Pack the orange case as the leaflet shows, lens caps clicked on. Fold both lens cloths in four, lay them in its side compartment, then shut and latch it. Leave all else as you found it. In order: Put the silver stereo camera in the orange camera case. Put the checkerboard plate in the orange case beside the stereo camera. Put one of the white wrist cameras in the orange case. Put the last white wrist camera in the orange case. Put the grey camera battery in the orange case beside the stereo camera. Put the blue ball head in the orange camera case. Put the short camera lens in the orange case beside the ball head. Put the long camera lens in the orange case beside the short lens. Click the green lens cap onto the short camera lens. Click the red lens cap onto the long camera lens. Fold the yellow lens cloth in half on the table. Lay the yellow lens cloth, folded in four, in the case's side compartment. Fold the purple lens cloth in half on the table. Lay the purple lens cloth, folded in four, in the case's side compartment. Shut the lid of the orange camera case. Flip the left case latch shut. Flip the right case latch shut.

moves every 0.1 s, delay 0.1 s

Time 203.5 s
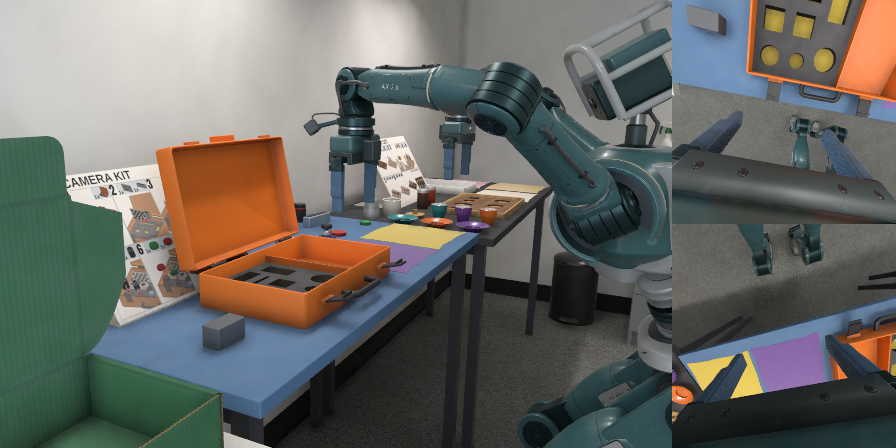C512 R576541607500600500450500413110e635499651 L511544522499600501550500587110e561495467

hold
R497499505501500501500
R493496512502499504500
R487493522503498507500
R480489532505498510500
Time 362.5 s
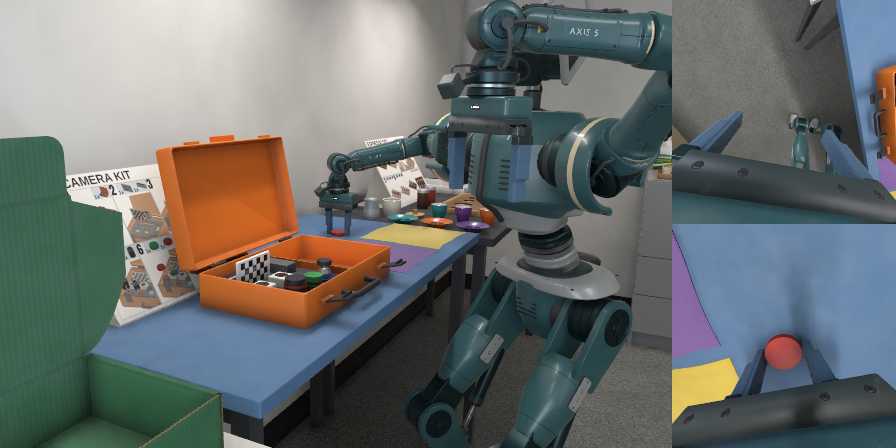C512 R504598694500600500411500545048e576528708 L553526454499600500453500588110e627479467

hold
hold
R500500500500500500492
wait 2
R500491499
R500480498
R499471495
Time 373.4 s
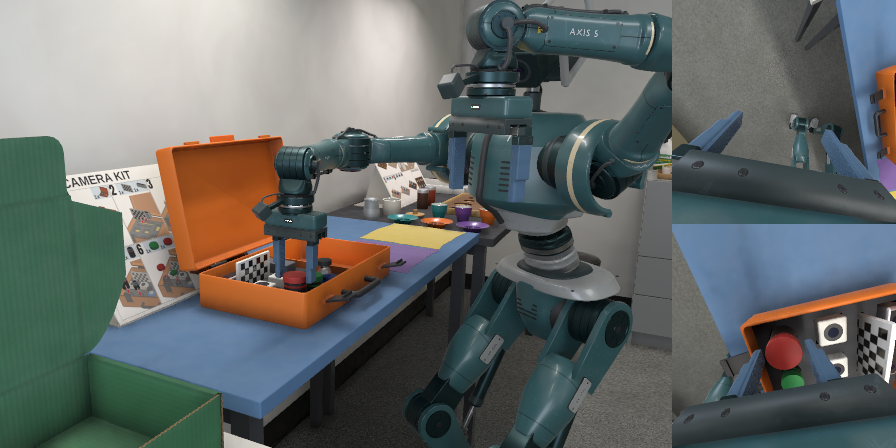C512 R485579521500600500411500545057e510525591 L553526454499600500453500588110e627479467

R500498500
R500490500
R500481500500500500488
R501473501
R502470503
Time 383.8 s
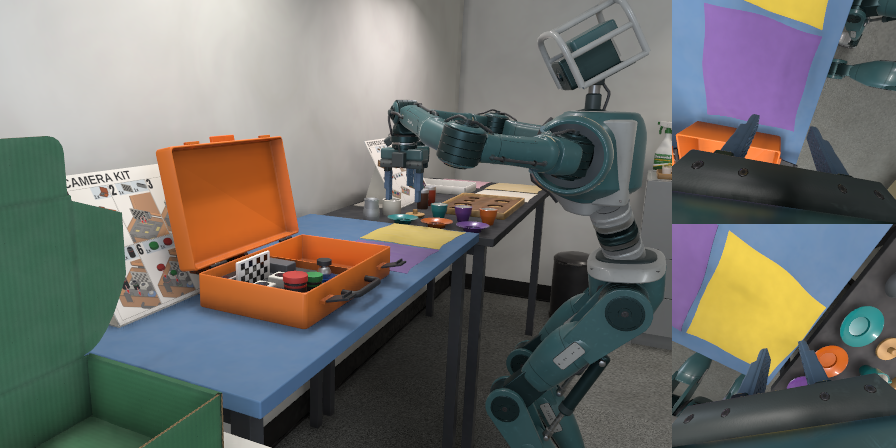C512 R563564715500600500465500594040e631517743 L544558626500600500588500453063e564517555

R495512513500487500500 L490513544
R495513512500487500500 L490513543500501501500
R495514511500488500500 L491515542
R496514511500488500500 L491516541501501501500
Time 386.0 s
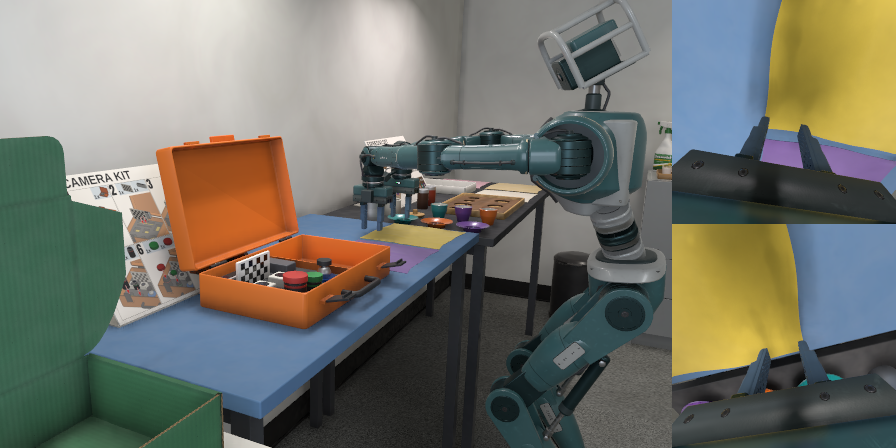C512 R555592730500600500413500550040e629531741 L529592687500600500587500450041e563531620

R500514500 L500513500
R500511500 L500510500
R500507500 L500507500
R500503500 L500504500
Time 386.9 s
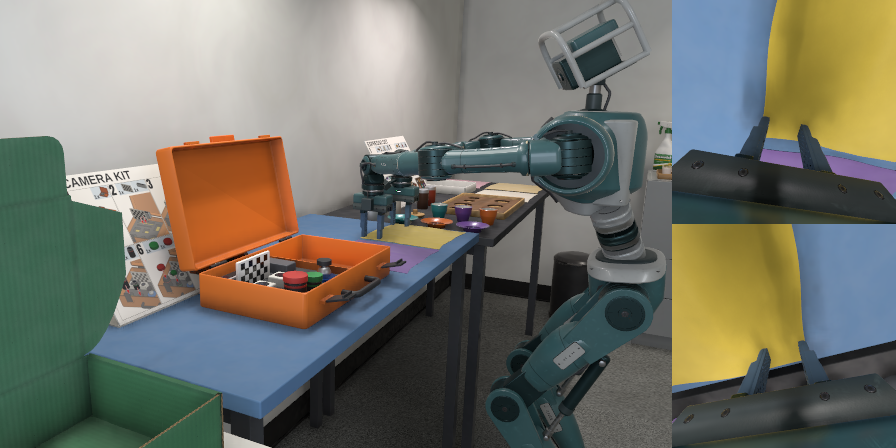C512 R555598730499600500413500550040e629534741 L529597687499600500587500450041e564534621

hold
hold
R500504500500500500493 L500504499500500500493
hold
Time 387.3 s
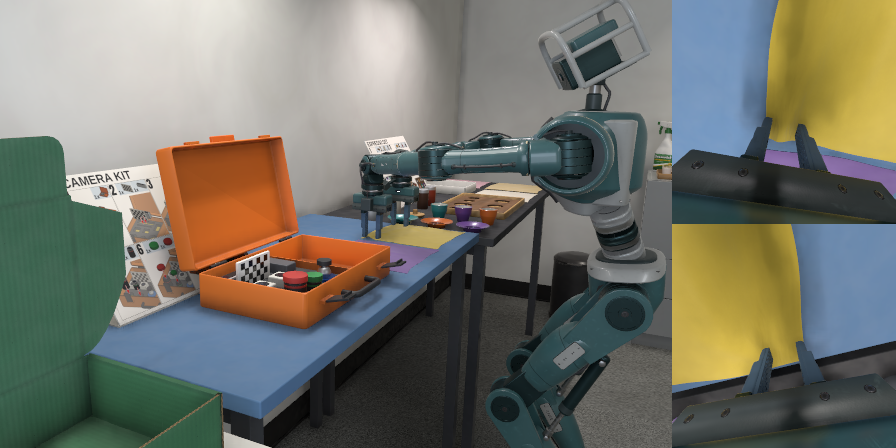C512 R555598730500600500413500550030e629534740 L529597687499600500587501450030e564534621

hold
R499501500 L499501500500500500500
hold
hold
R500501500
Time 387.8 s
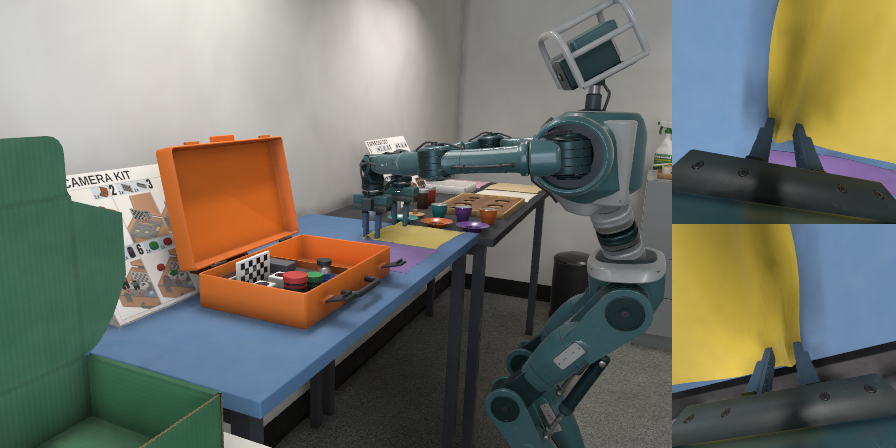C512 R555598730500600500413500550027e629534740 L529597687499600501587501450027e563534620

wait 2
R500502500
L500502500
R500503500 L500503500
R500504500500500500493 L499503500500500500493
L499504500
R500504501500500500493 L500504500500500500493
hold
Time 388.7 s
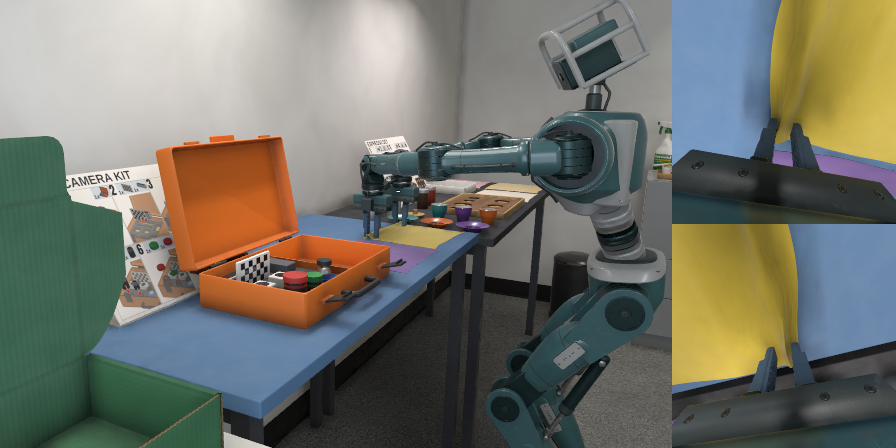C512 R555598729499600500413499550021e629534741 L529597687499600501587501450021e564534620

R500504501500500500494 L499504500500500500494
hold
R500504501500500499497 L499504500500500499496
hold
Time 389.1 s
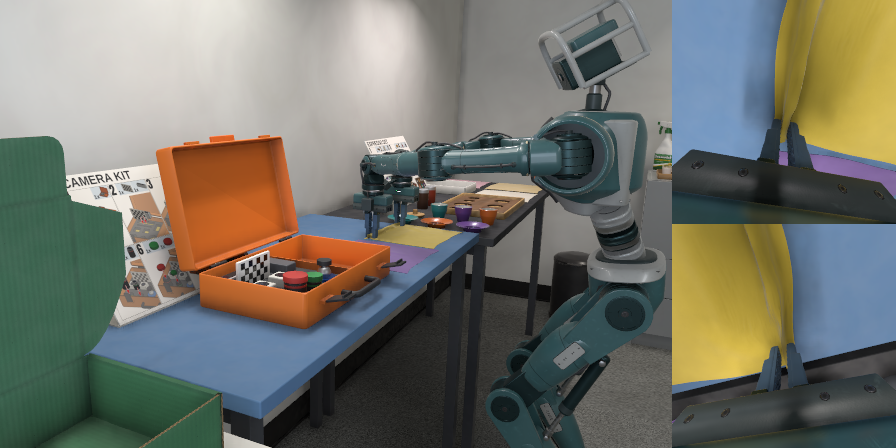C512 R555598729499600500413499550010e629534741 L529597687499600501587501450011e563534620

R500504500500500499497 L500504500500500500497
hold
hold
hold
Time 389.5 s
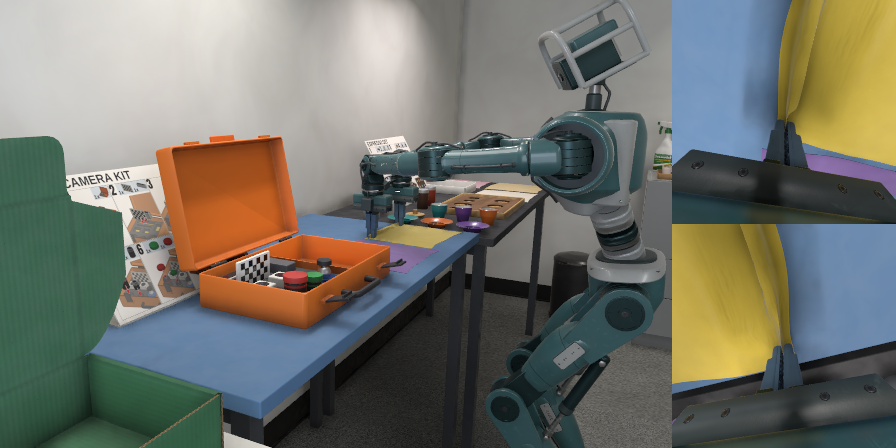C512 R555598730499600500413499550002e628534740 L529597687499600501587501451003e563534620

R501500500500500500500 L500499500
R502494499501500501504 L500494500500500501504
R503486498501500502500 L502486499501500502500
R505479497502500504500 L504480497501500503500
R508478495503500505500 L507479495502500505500
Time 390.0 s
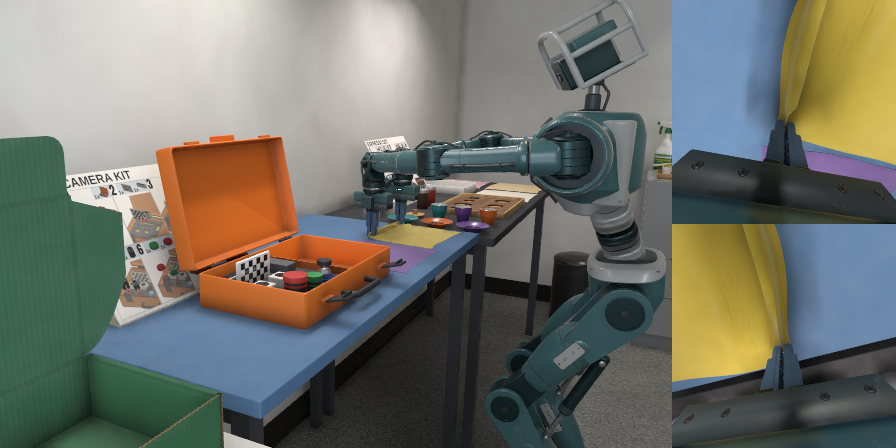C512 R555595729498600501413497550002e630533742 L529594687498600501587503450003e562533618

R511480493504500506500 L510480494504500506500
R514483491504500507500 L513483493504500507500
R516486490504500508500 L514485492504500508500
R518489489505500508500 L516488490505500508500
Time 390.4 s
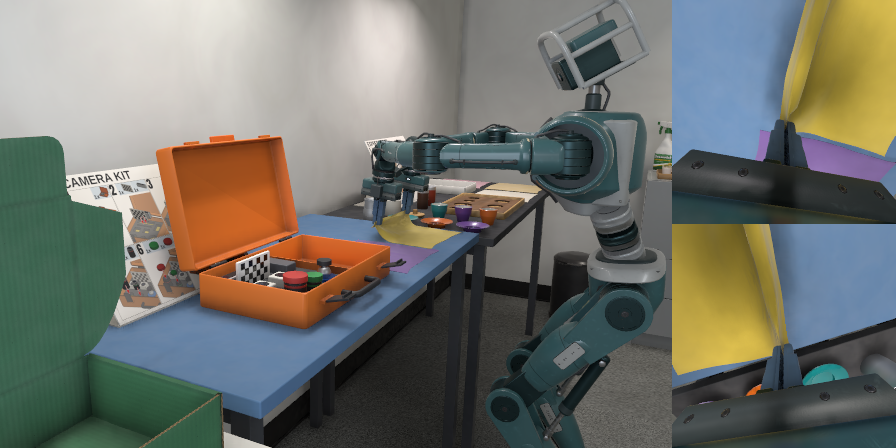C512 R560586726488599507414486549002e637528749 L534586684488599506586513451003e559528608

R519492488505500508500 L517491489505500508500e495491475
R519494488505500508500 L518493489505500508500e496492478
R519495488505500509500 L519495490505500509500e498494480
R519498487505500509500 L518499490505500509500e498498481
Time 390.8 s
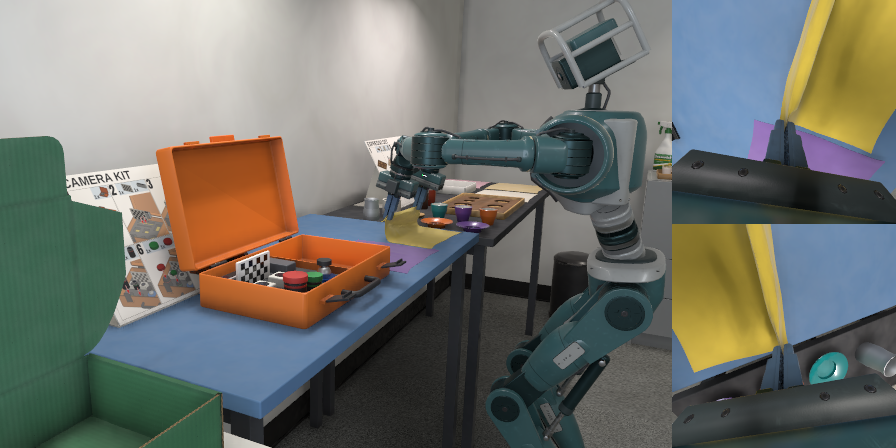C512 R569582721475596514417471548002e645525755 L541581680475596514583528453003e556524597

R520501488505500508500 L518501489505500509500e499498485
R519502488505500508500 L518502489505500509500e499499486
R519506488505500508500 L518505489505501509500
R518507488505500508500 L517507490505501508500
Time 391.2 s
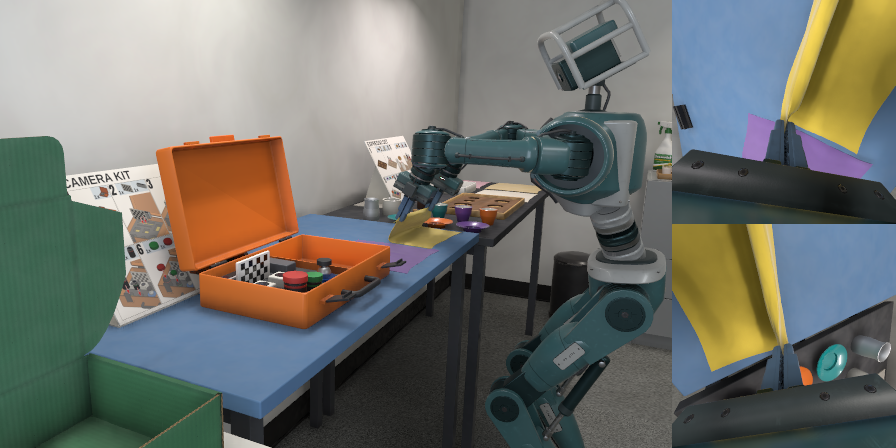C512 R578582716462590522422456545002e650526758 L549581675461590521578544456003e556523590

R518511489506500508500 L516511490505500508500
R516514490505500508500 L515514491504500508500
R514516491504499508500 L512516493504500507500
R511516494504499506500 L509516495504500506500
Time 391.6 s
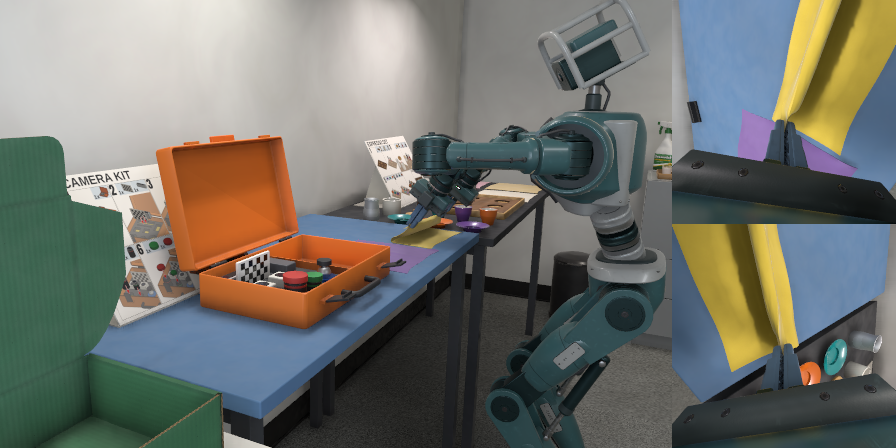C512 R586586711451582528429443541002e652530759 L557586671450582528571557459003e556527587

R507515496503500504500 L505515496502500504500
R503512497502500503500 L503511498501500503500
R501509499 L502508500501500502500
hold
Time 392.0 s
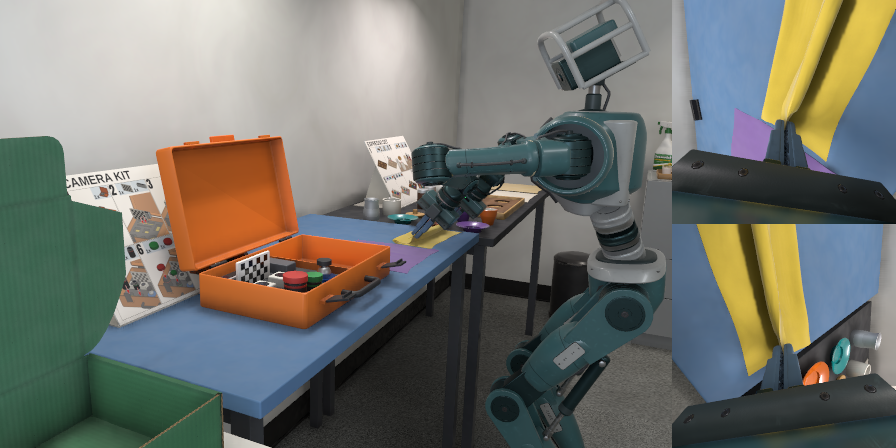C512 R589592709445577531433436538002e651535758 L559592669445577531567563461003e556532587

R500501500 L499501500
hold
hold
hold
R502500499 L503500498
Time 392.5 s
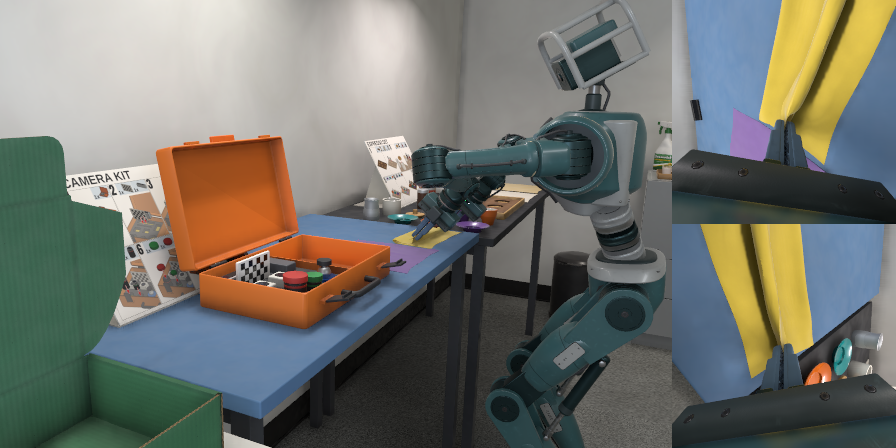C512 R589594709445577531433436538002e651536758 L559593669444577532566564462003e556533587

R505500497500500500520 L505500497500500500519
R506500497 L505500497
R505500497 L505500497
R504500498 L504500497
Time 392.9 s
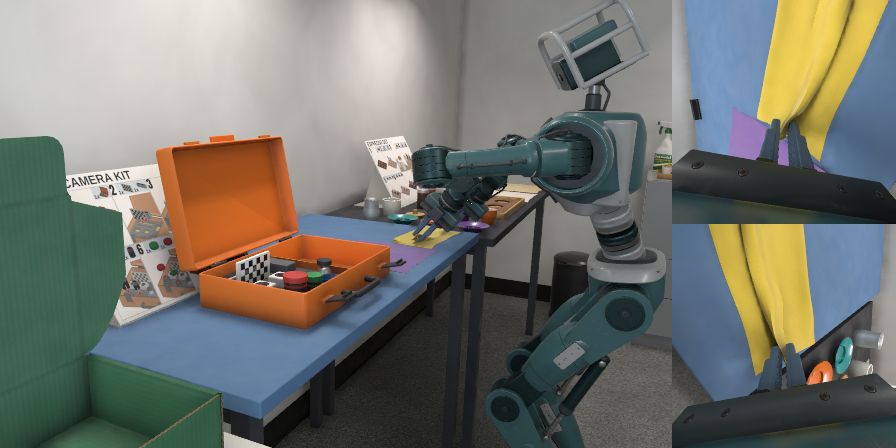C512 R591593708444577531433436538012e651536758 L561593668444577532566564462017e556533587

R503499498 L504500498
R504499497 L505499498e499497500
R506498496 L506498496e500496501
R509497494 L509496495
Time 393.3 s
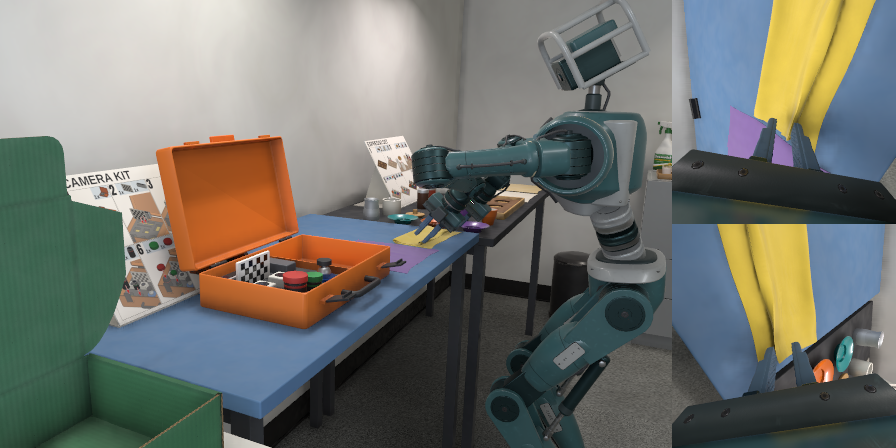C512 R593593707445577531433436538022e651537758 L563593667444577532566564462022e556533587

R511496493 L510495494
R512493492 L512493493
R513490493 L512490492
R511487493 L512487493
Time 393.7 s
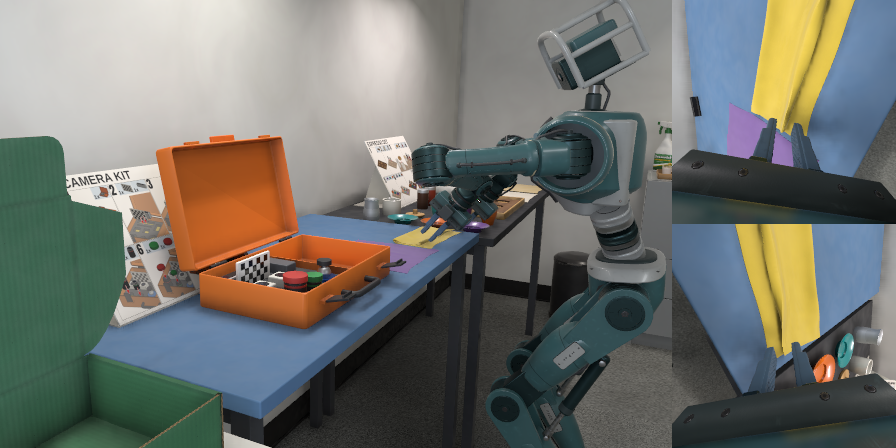C512 R597591704444577531433436538022e651537757 L568590664444577532566564461022e556532587

R509485494500500500513e496491500 L509485495500500500518
R505488496500498498500 L505488498499500499500
R501492499499495496500 L502493499499500497500
R499491500497492493500 L500495500498500496500
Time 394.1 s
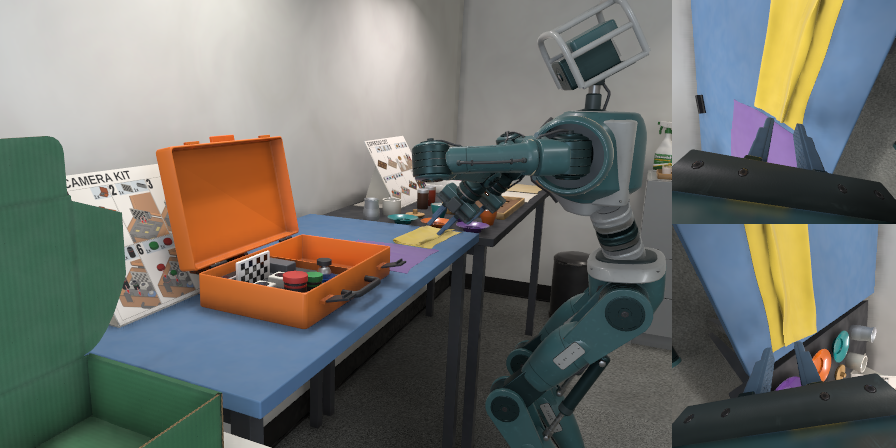C512 R601585702445578531432437537034e649533757 L572585662445577531567564461033e556529587

R500489498496489491500 L500493500497500495500
R500488498496487490500 L501492500496500494500
R499490499496486490500 L500492500496500494500
R499493499497485491500 L500492500496500494500
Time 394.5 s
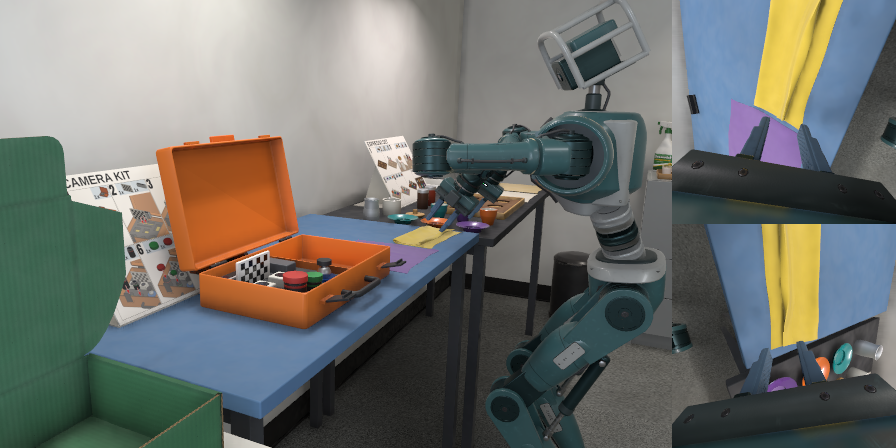C512 R601581701451585519419448528035e655527760 L572582662451582528571557459040e556527586

R499496499499485492500 L500492500497500494500
R498498501501484492500 L500493500497499494500
R497499501502483493500 L499494500496500493500
R497499502502483494500 L499494501496500493500
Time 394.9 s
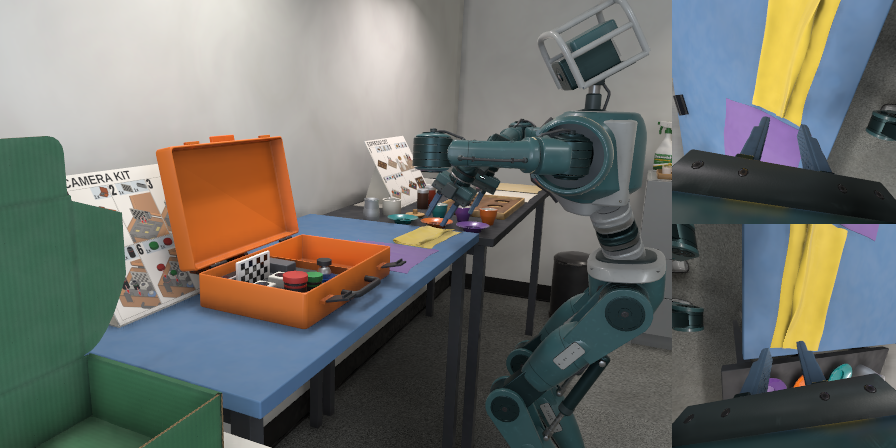C512 R601579701460591507409460508035e660524762 L572578662459588523576547456040e556524585

R497498502503484494500 L498495501497500494500
R497499502503484494500 L497495501497500494500
R496499502503483494500e498493499 L496495501496500494500e500494501
R496499503502483494500 L495495502496500494500e500494501
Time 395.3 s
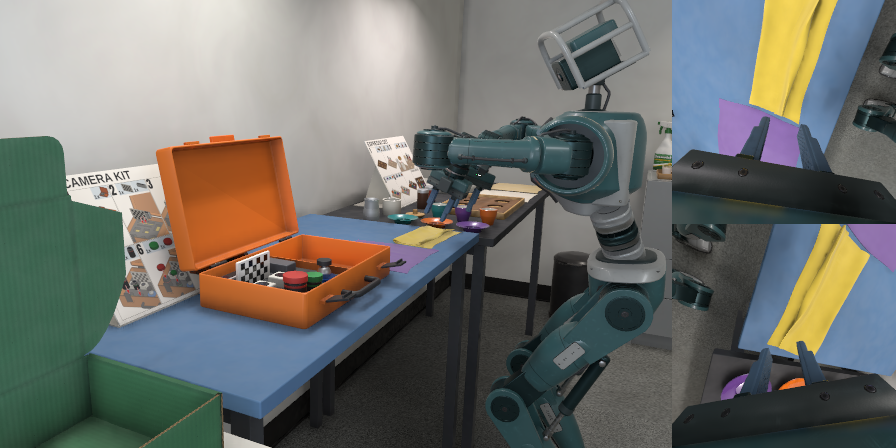C512 R599578702468595501407469483035e660522762 L571576662468593519581537454040e556523584

R496499503502483494500 L494495502496500494500e500496501
R496500503503483494500 L492495502496500494500
R495499503503483494500 L492495503496500493500
R494499504503483494500 L491496504497500493500
